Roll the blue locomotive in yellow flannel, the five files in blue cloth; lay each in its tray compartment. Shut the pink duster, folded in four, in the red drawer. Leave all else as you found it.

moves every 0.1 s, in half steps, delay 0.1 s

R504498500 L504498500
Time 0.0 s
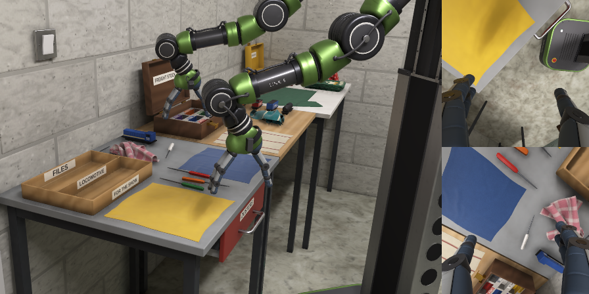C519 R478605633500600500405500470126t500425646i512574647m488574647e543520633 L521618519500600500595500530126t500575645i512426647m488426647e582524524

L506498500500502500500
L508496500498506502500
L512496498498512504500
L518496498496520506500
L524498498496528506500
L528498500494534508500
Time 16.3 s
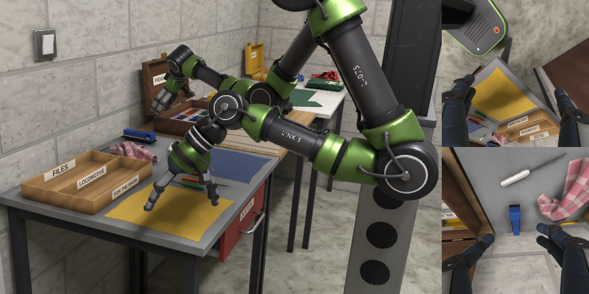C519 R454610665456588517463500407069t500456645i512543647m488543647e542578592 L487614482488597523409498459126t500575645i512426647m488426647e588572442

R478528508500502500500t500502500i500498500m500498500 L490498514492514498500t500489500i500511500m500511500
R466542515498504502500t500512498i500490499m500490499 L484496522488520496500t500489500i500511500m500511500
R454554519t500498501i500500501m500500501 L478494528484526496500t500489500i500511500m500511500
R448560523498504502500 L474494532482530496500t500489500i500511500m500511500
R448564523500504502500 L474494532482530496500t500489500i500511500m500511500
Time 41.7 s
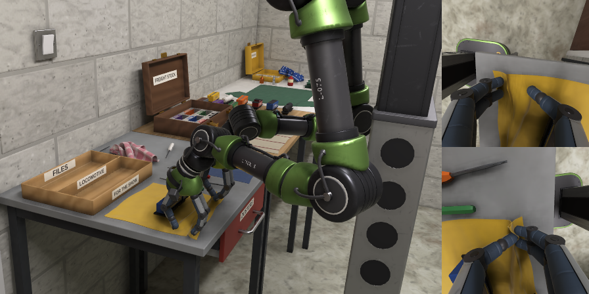C519 R505641551499600500592501460000t500495642i512507644m488506644e602586576 L487642507505600498406505534038t500528646i512473647m488473647e561584440

L502506500
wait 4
Lt500498499i500503499m500503499
L502504500t500492498i500507498m500507498
Lt500486496i500511497m500511497
L500504500t500486496i500511497m500510497
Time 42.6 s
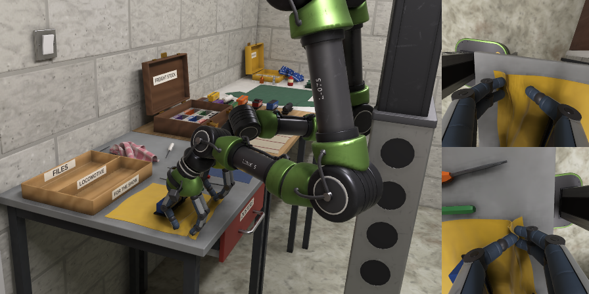C519 R505641551499600500592501460000t500495642i512507644m488506644e602587576 L487643507505600498406505534029t500523644i512477646m488478645e561584440

Lt500492498i500507499m500507499
L500502500t500499501i500503501m500503501
L502502500t500503502i500499501m500500501
L502504500t500503502i500499501m500499501
L502506498t500503502m500498501
Lt500504502i500498501
Lm500498501
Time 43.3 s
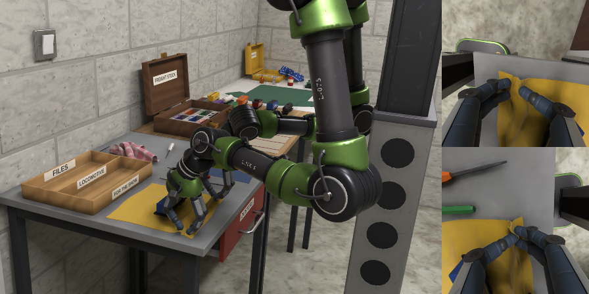C519 R505641551499600500592501460000t500495642i512507644m488506644e602586576 L487643507505600498406505534012t500514642i512484645m488485645e561584441

Lt500505502m500498501
L500506500i500497501m500497501
Lt500507503i500496502m500496502
Lt500509503i500495502m500494502
L502504498i500495501m500494501
Lt500509503i500495501m500494501
Lt500509503i500495501m500495501
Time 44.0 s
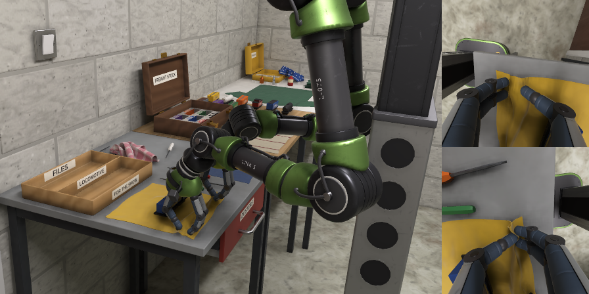C519 R505641551499600500592501460000t500495642i512507644m488506644e602586576 L487643507505600498406505534020t500517644i512480646m488480646e561584441

L500506500t500507503i500499501m500499501
Lt500502501i500502499m500502499
L498506500t500496499i500506498m500506498
Lt500492497i500509497m500509497
Lt500490496i500510497m500510497
Lt500491497i500509498m500509498
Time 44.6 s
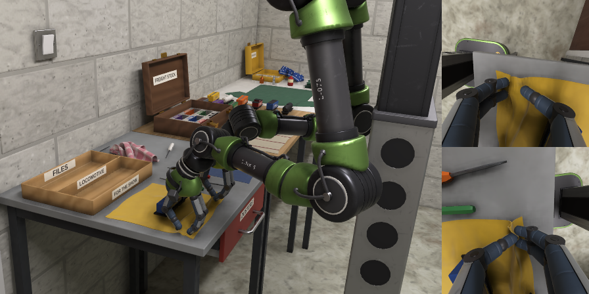C519 R505641551499600500592501460000t500495642i512507644m488506644e602587576 L487643507505600498406505534016t500515643i512483645m488482645e561584441

Lt500493498
L500502500t500495499i500505499m500505499
Lt500496499i500504499m500504499
L500504500t500498500i500503500m500503500
Lt500500501i500501501m500501501
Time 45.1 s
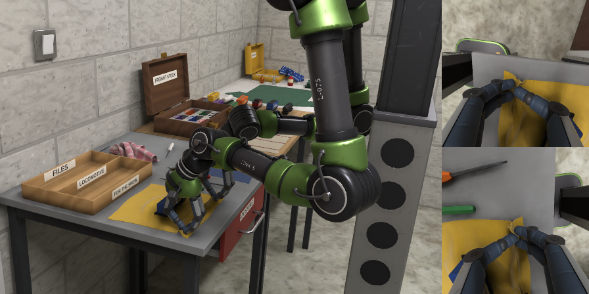C519 R505641551499600500592501460000t500495642i512507644m488506644e602587576 L487644507505600498406505534000t500506640i512492643m488492643e561584441

L502504500t500502502i500499501m500499501
Lt500503503i500498502m500498502
Lt500503503i500497502m500497502
Lt500500501i500500501m500500501
Lt500494498i500505499m500505499
Lt500493497i500507498m500506498
L500506498t500493497m500506498
Lt500493497i500506498
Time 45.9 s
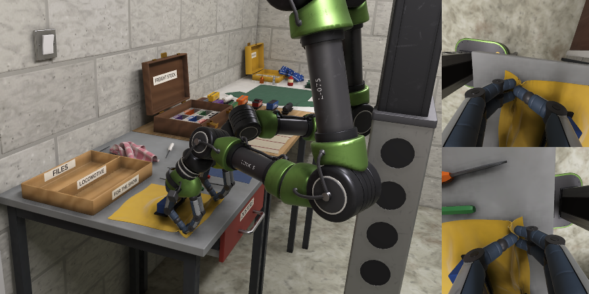C519 R505641551499600500592501460000t500495642i512507644m488506644e602586576 L487643507505600498406505534000t500505642i512493644m488494644e561584441

L498504500i500506498m500505498
hold
L500506500
Lm500505498
hold
L500504498
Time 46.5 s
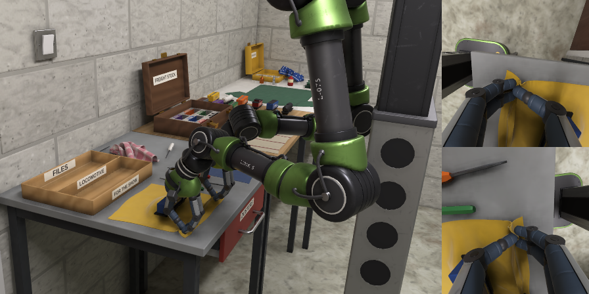C519 R505641551499600500592501460000t500495642i512507644m488506644e602586576 L486643507505600498406505534000t500504642i512493644m488494644e561584441

hold
hold
R500496500500500498500 L502502498
R498494500498500498500 L502498500
R496490500498500496500 L500490500
R496486502498498494500 L498482500498498500500i500506498
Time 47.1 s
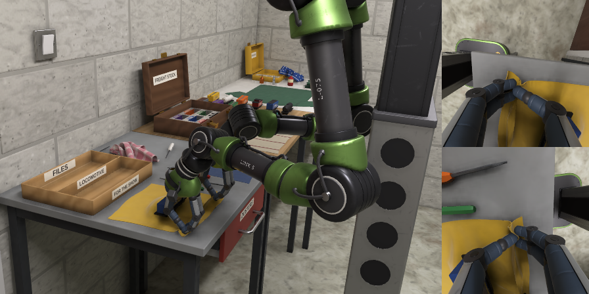C519 R505641551500600500592500460000t500495642i512507644m488506644e602587576 L486643507505600498406505534000t500504642i512494644m488495644e561584441

R494482502496498492500 L498474500498498498500t500494497i500506498m500505498
R492478504496498490500 L496468502
R488476504496500490500 L494468502498500494500
R486476504496500490500 L490470504498500494500t500505504i500498503m500497503
R490484504498500492500 L492480504498500494500t500504504i500499503m500499503
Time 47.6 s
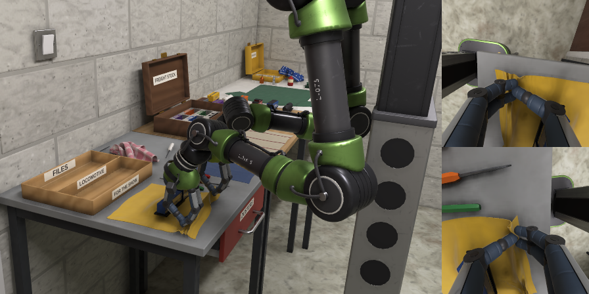C519 R504637552506600497592493461000t500495642i512507644m488506644e598588573 L486638508507600497406507533000t500503641i512496644m488495643e560585443

Lt500502503i500501502
Lt500502501i500501500m500499500
R502498500 Lt500494498i500505498m500505498
Lt500489494i500509495m500509496
Lt500487493i500511495m500511496
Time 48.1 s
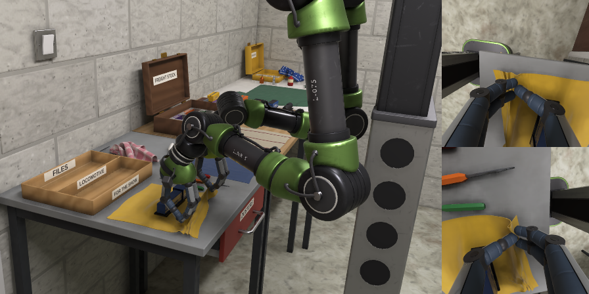C519 R502635552510599496591490461000t500495642i512507644m488506644e595588572 L484636508509599496406510533000t500506645i512495646m488494646e558586445

Lt500493497i500506497m500506498
Lt500497499i500503499m500502499
L502500500500498502500t500506501i500494501m500494501
R502500500 L504502500500496502500t500518502i500481502m500481502
L506504500502494504500t500523502i500476501m500476501
L508506498502494504500t500521501i500479500m500480500
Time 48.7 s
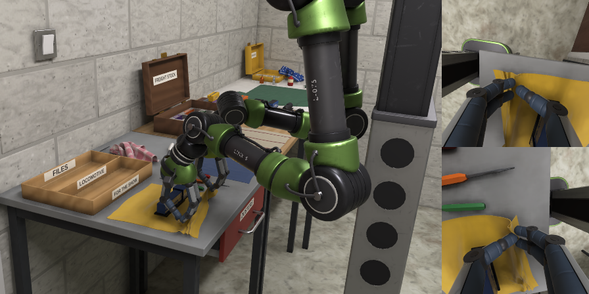C519 R502635552510599496591490461000t500495642i512507644m488506644e595588572 L485636508508600496406509532009t500514645i512487647m488487647e558585445

L508508498502492506500i500488500m500488500
L508508500502492506500
L508508500502492506500
L508508500502492506500
L508508500502492506500
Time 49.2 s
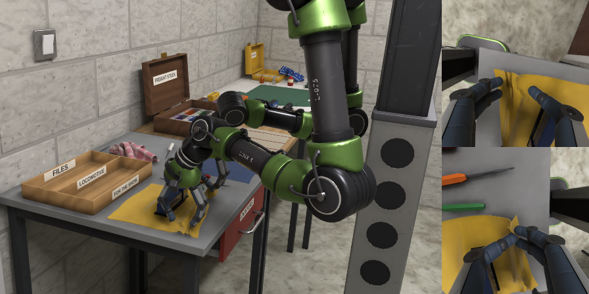C519 R502635552510599496591490461000t500495642i512507644m488506644e595588572 L486638508505600498404505526042t500530645i512472647m488471647e559585442

L506508500502492506500
L506508500
L504510500500496502500
L502512500
L502514500
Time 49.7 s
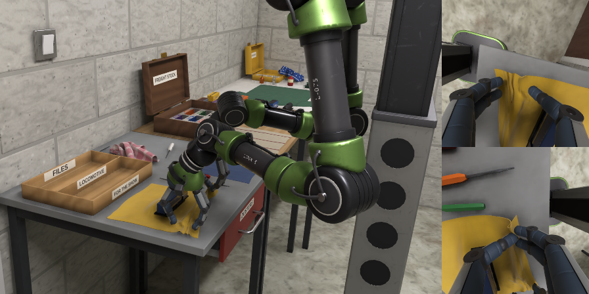C519 R502635552510599496591490461000t500495642i512507644m488506644e595588572 L487640508502600499402502522042t500530645i512472647m488471647e560584439

L502512500
L502508500
hold
hold
L500500500
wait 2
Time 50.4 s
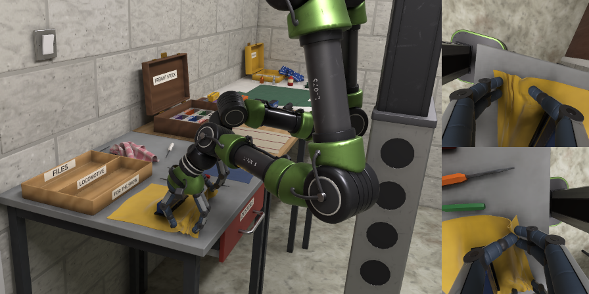C519 R502635552510599496591490461000t500495642i512507644m488506644e595588572 L487642508501600499402502521042t500530645i512472647m488471647e559584439

L502500500
L502502500
L502506500
L502508500
L500508500
L502508500
hold
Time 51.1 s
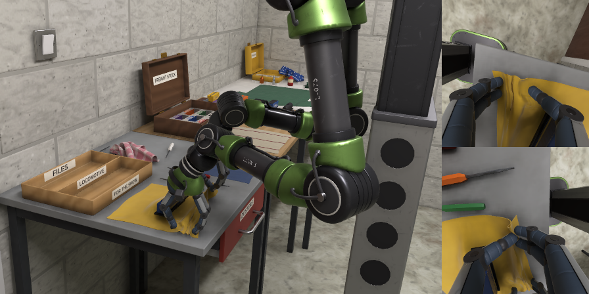C519 R502635552510599496591490461000t500495642i512507644m488506644e595588572 L487643508501600499402501521042t500530645i512471647m488471647e559584439

hold
R500500500
Li500499500
Lt500500501
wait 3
Lt500499500i500501500m500501500
L500506498t500493498i500505499m500506499
Lt500487496i500510498m500510498
Lt500485495i500512497m500512497
